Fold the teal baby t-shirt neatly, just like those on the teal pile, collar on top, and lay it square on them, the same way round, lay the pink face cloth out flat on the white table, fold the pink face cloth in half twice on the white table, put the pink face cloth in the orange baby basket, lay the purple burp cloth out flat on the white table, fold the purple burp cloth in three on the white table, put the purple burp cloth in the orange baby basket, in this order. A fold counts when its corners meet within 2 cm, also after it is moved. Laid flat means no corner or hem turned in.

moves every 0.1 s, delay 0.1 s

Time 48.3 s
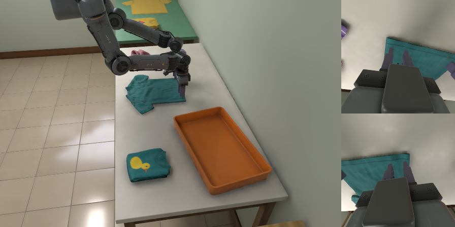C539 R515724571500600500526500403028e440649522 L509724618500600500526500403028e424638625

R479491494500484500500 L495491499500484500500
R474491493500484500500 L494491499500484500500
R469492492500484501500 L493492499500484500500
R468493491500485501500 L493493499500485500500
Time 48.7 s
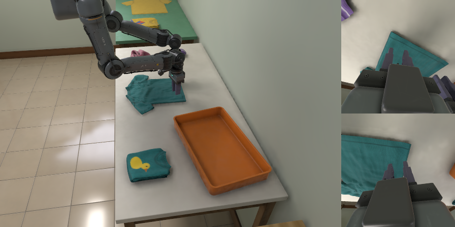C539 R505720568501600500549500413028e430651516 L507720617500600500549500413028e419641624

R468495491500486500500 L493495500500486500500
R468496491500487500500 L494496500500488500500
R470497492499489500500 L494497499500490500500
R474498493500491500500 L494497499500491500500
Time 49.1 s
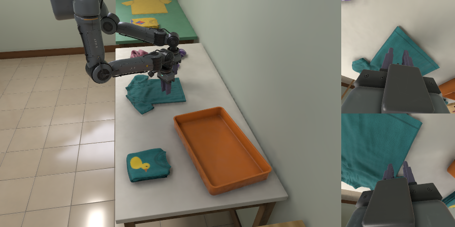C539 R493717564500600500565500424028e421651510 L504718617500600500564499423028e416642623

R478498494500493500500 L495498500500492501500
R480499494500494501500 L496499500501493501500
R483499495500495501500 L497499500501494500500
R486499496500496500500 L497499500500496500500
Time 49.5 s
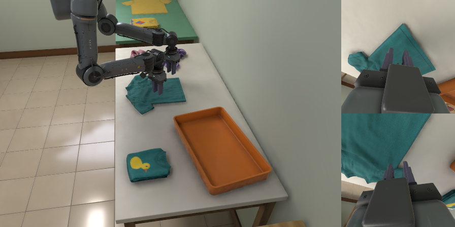C539 R482716561500600500573500432028e413651504 L502717617500600500574500432028e413643622

R492500498500497500500
hold
L500500500
hold
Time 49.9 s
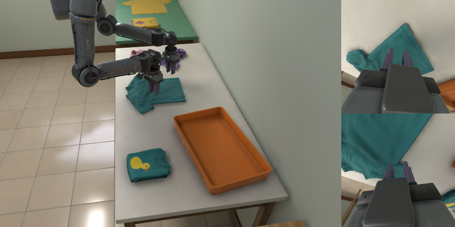C539 R478716560500600500576500435028e411650502 L501716617500600500576500435028e413644622

hold
Le499500504
hold
Le500500507
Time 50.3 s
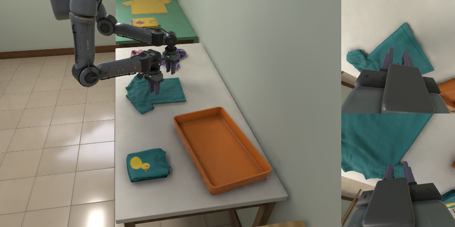C539 R478716560500600500576500435028e411650502 L501716617500600500576500435028e412644623

hold
Le501499507
hold
hold
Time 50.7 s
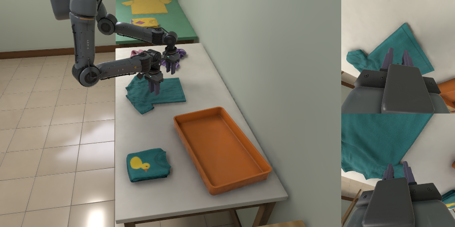C539 R478716560500600500576500435028e411650502 L501716616500600500576500435028e413644625

hold
hold
hold
hold
B501502494
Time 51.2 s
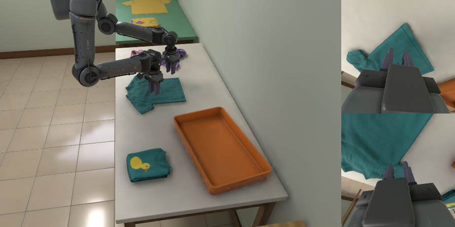C539 R478716560500600500576500435028e411650502 L501716617500600500576500435028e413644626

B502506484
B504510472
B505514461
B506518450
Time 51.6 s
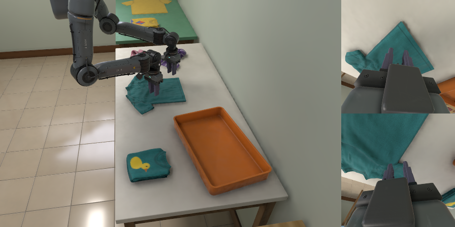C539 R478716559500600500573500432028e408650504 L503716614500600500573500432028e415644627

B508521442
B509523435
B510525430
R500500500 B511526426
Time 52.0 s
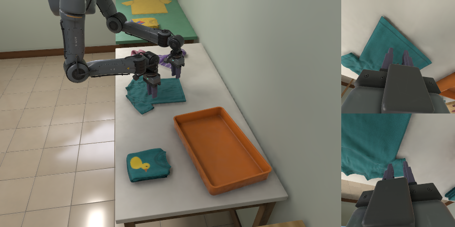C539 R476716553500600500560500420028e397650511 L510716603500600500560500420028e426644631

B511526425
B511526425
B510526426
B509525430
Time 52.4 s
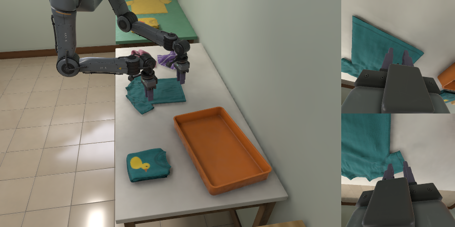C539 R471716547500600500540500409028e385650524 L516716588500600500540500408028e441643634

B509523436
B508520443
B507517452
B505514462
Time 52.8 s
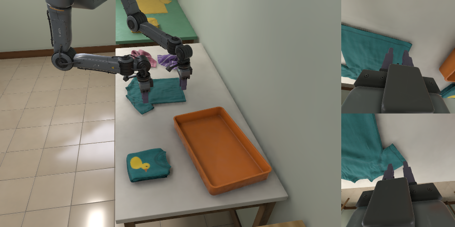C539 R466716542500600500521500402028e377650537 L518716573500600500521500402028e454644634

B503510472
B502505484
hold
hold
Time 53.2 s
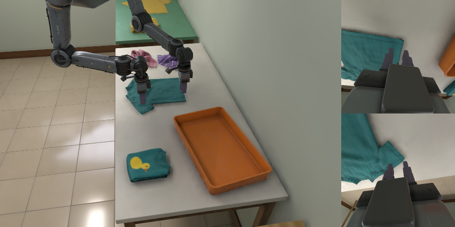C539 R464716541500600500512500401028e374650543 L518716567500600500512500401028e460644633

hold
hold
hold
R500503500 L500503500
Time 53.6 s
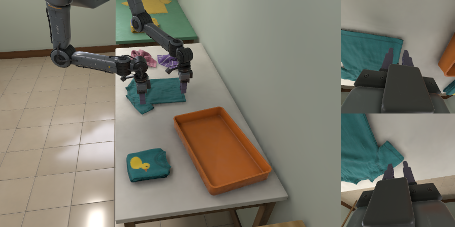C539 R464716540500600500512500401028e374650543 L518716566500600500512500401028e460644633

R500506500 L500506500
R500509501 L500509501
R500512501 L501512501
R499516501 L501516501
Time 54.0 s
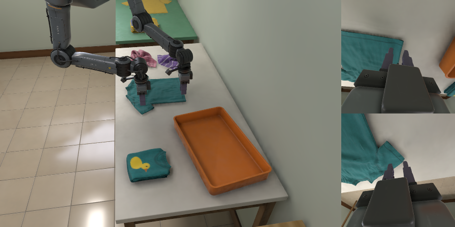C539 R464719541500600500512500401028e375650542 L518719566500600500512500401028e460643632

R499518501 L500518501
R499519501 L500519501
R499519501 L501519501
R500516501 L501516501
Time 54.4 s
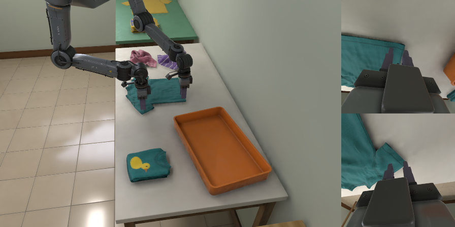C539 R463728541500600500512500401028e376650539 L519728567500600500512500401028e463642630

R500513501 L500513501
R500510501 L500510501
R500507501 L500507501
R500504501 L500504500
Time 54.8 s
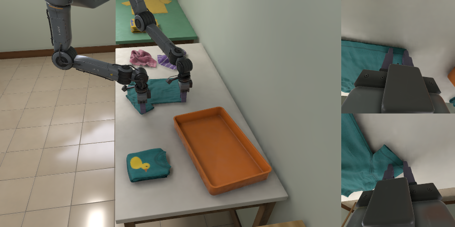C539 R463733541500600500512500401028e377650538 L519733567500600500512500401028e464641629

hold
hold
R499502500500500500497 L500502501500499500497
L500502501500499500496
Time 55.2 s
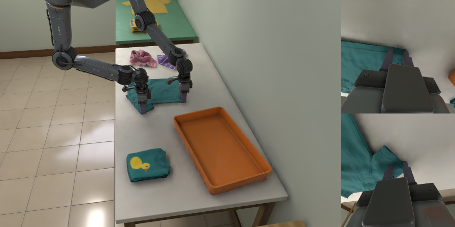C539 R463733541500600500512500401028e378650538 L519733567500600501512501401028e465640629

L500502500499500500508
R500501500500500500496
hold
R499502501500500500497 L499502501500500500497
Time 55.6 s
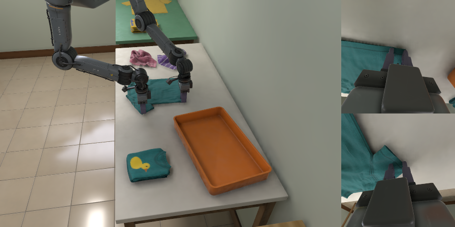C539 R463733541500600500512500401025e378650538 L519733567500600500512500401026e464640629

hold
R499502500500500500497
hold
R499501500500500500497 L499502501500500500497
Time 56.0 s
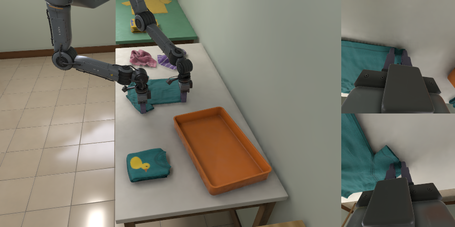C539 R463733541500600500512500401019e377650538 L519733567500600500512500401022e464641629

hold
R499502500500500501497 L499502501500500500497
hold
R499502500500500500497 L499502500500500500497
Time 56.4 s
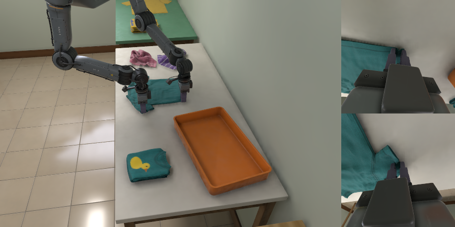C539 R464733541500600500512500401014e378650538 L519733567500600500512500401016e464641629

hold
R498501500500500500497 L499502500500500500497
L499502501
R499502500500500500497 L499502501499500500497
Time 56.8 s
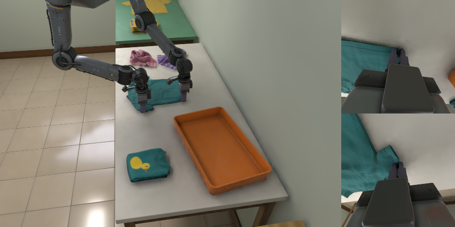C539 R463733541500600500512500401007e377650538 L519733567500600501512501401011e464640629

hold
L499502501500500501497
hold
L499502500500500500500
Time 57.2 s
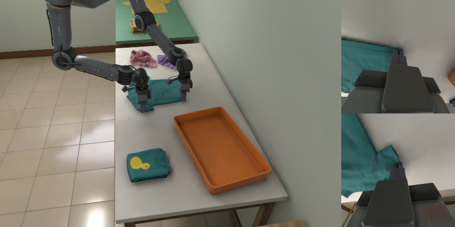C539 R464733541501600500512500401002e377650538 L519733567500600500512500401003e464641629

hold
hold
R499499500500500501497 L499501500500500500492
R499496500 L499500500499500500500
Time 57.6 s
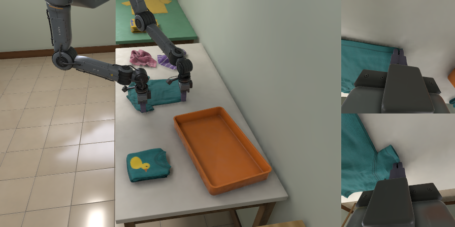C539 R463733541500600500512500401002e377650538 L519733567500600500512500401002e464641629

R499493501 L499498501
R499490502 L499496501499500500500
R500486503 L499495501499500500500
R500484503 L500493502498500500500
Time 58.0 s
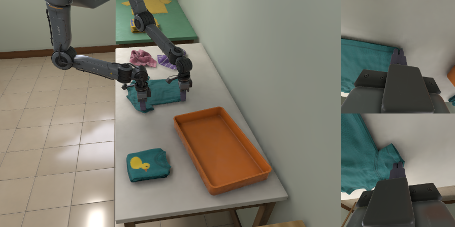C539 R463729542500600500512500401002e377650538 L519732568500600499512499401002e463642630

R500481506 L500493502496500500500
R499480509498500499500 L500493502494500499500
R498480515497500499500 L499492504491500499500
R498481519497500500500 L499493505490500499500
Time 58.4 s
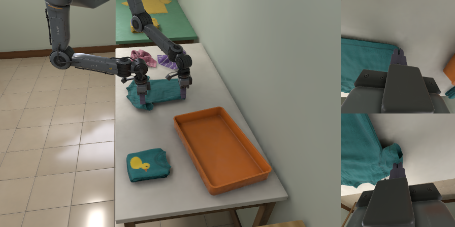C539 R463720546501600497512497401002e374650537 L519728569501599489512489401002e457645636

R499484521497500500500 L500494507491500499500
R499487519 L501495507493500499500
R499489515499500500500 L500496505495500499500
R498492512499500500500 L499498503496500499500
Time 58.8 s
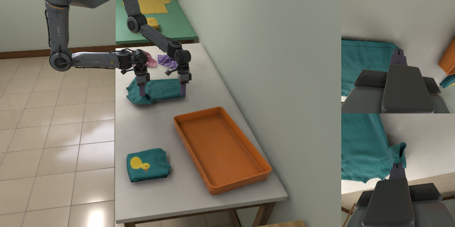C539 R462714554501600494512494401002e375649534 L519726571502598479512479403002e452647639

R499496506 L500499502
hold
hold
hold
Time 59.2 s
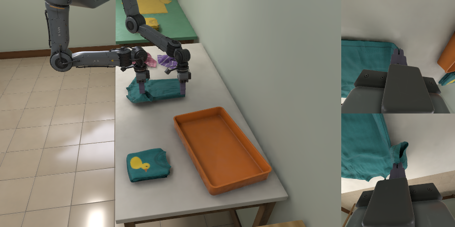C539 R462712556501600493513493401002e376649532 L518725572503597476512476404002e449648640

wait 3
R500500501 L500500500499500500500
R500500505498501500500 L500500501498500500500
R499500508497501500500 L500500502497500500500
R499500510496500499500 L500500502495500500500
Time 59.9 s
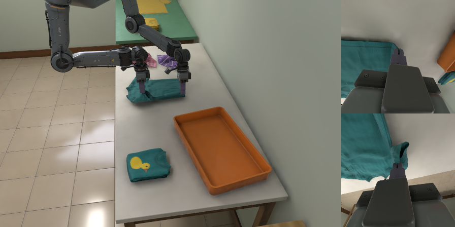C539 R462712558501600491512491401002e376649531 L518725572503597475512474404002e449648640

R498500513495500499500 L499500502494500499500
R498500516494500500500 L498500503493500499500
R498500519493500500500 L499499504492500499500
R498500521492500499500 L499499506490500499500
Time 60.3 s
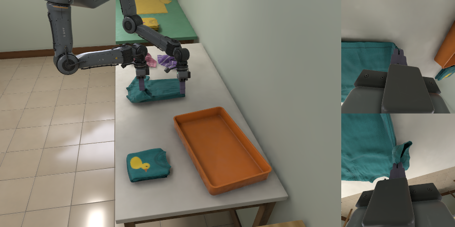C539 R461712564502599483512483402002e383649525 L518725573504594465511465407002e445649641

R497500523491500499500 L500499506489500499500
R497500525490500499500 L499500506488500499500e492501502
R498500526489500499500 L500499506487500498500
R498501525488500499500 L499499507487500498500
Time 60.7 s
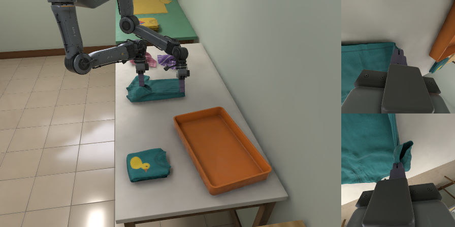C539 R460712574504595468511468406002e398649522 L518725576506586450510450414002e440649641

R498503524489500499500 L498500505488500499500
R498507523490500499500 L499502505489500499500
R499511521490500499500 L500502504490500499500
R499514519491500499500 L500503505490500499500
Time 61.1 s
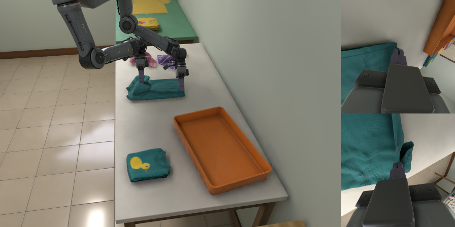C539 R459715584506588453510452413002e411648532 L517725578508576436509435425002e439650641

R499514516492500499500 L500504504491500499500
R499514513493500499500 L500504503493500499500
R499513511494500499500 L500503502494500499500
R499511509495500500500 L500502502494500499500
